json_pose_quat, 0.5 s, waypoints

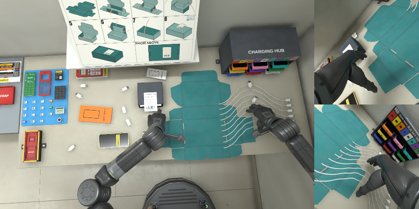R 557 -329 892, -17 -3 -98, 97 17 -17, 96, tips 15 -12 123, 21 106 124, 4 106 125, -13 107 122, -28 104 102. L 557 105 893, -17 3 -99, -97 17 17, 96, tips 15 12 123, 24 -105 124, 6 -106 125, -10 -40 66, -21 -39 60. Base. Camera 421 124 1984, 22 -1 -98, -6 -100 0
{"right": {"position": [0.557, -0.329, 0.892], "rotation": [0.057, -0.642, -0.762, 0.066], "gripper": 0.096, "thumb": [0.015, -0.012, 0.123], "index": [0.021, 0.106, 0.124], "middle": [0.004, 0.106, 0.125], "ring": [-0.013, 0.107, 0.122], "little": [-0.028, 0.104, 0.102]}, "left": {"position": [0.557, 0.105, 0.893], "rotation": [0.054, 0.640, -0.764, -0.067], "gripper": 0.096, "thumb": [0.015, 0.012, 0.123], "index": [0.024, -0.105, 0.124], "middle": [0.006, -0.106, 0.125], "ring": [-0.010, -0.040, 0.066], "little": [-0.021, -0.039, 0.060]}, "base": [0.000, 0.000, 0.000]}

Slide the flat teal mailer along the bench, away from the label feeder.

{"right": {"position": [0.549, -0.331, 0.860]}, "left": {"position": [0.550, 0.103, 0.861], "index": [0.023, -0.106, 0.124]}}
